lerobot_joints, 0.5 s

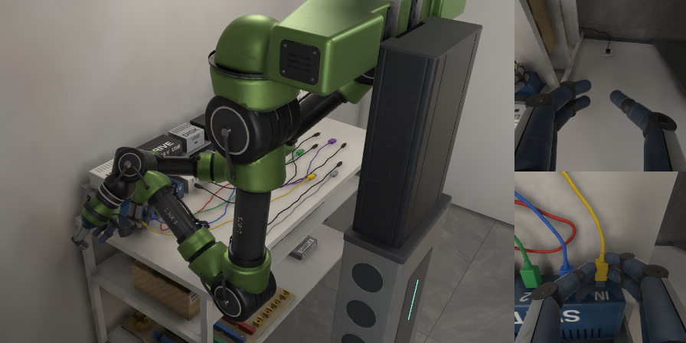R joints -30 35 51 -35 -97 -69, 614 16 813, 4 7 -100, -16 99 7, 9, tips 0 -12 144, 12 13 146, -12 14 146. L joints -3 -4 129 -41 -99 -95, 493 276 971, 43 -1 -90, 1 100 0, 24, tips 0 21 145, 12 -20 147, -12 -20 147. Torso joints 642. Base. Camera -384 870 1764, 49 -70 -51, -81 -59 3
{"right_j1.pos": -29.5, "right_j2.pos": 35.4, "right_j3.pos": 51.0, "right_j4.pos": -34.9, "right_j5.pos": -96.8, "right_j6.pos": -69.3, "right_grip.pos": 7, "right_thumb_x.pos": 0.0, "right_thumb_y.pos": -12.4, "right_thumb_z.pos": 144.4, "right_index_x.pos": 11.5, "right_index_y.pos": 13.3, "right_index_z.pos": 146.3, "right_middle_x.pos": -11.5, "right_middle_y.pos": 14.0, "right_middle_z.pos": 146.4, "left_j1.pos": -2.7, "left_j2.pos": -3.8, "left_j3.pos": 129.1, "left_j4.pos": -41.3, "left_j5.pos": -98.7, "left_j6.pos": -94.9, "left_grip.pos": 19, "left_thumb_x.pos": 0.0, "left_thumb_y.pos": 21.2, "left_thumb_z.pos": 145.3, "left_index_x.pos": 11.5, "left_index_y.pos": -19.8, "left_index_z.pos": 146.8, "left_middle_x.pos": -11.5, "left_middle_y.pos": -19.8, "left_middle_z.pos": 146.8, "t1.pos": 642.0, "forward.pos": 0.0, "left.pos": 0.0, "turn_left.pos": 0.0}

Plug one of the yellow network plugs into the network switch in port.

{"right_j1.pos": -28.8, "right_j2.pos": 38.9, "right_j3.pos": 45.0, "right_j4.pos": -34.8, "right_j5.pos": -94.2, "right_j6.pos": -68.3, "right_grip.pos": 0, "right_thumb_x.pos": 0.0, "right_thumb_y.pos": 3.3, "right_thumb_z.pos": 136.3, "right_index_x.pos": 11.5, "right_index_y.pos": -0.1, "right_index_z.pos": 140.3, "right_middle_x.pos": -11.5, "right_middle_y.pos": -0.5, "right_middle_z.pos": 140.4, "left_j1.pos": -2.7, "left_j2.pos": -3.7, "left_j3.pos": 128.9, "left_j4.pos": -41.3, "left_j5.pos": -98.7, "left_j6.pos": -94.9, "left_grip.pos": 19, "left_thumb_x.pos": 0.0, "left_thumb_y.pos": 20.8, "left_thumb_z.pos": 145.3, "left_index_x.pos": 11.5, "left_index_y.pos": -20.1, "left_index_z.pos": 146.9, "left_middle_x.pos": -11.5, "left_middle_y.pos": -20.1, "left_middle_z.pos": 146.9, "t1.pos": 642.0, "forward.pos": 0.0, "left.pos": 0.2, "turn_left.pos": 0.0}
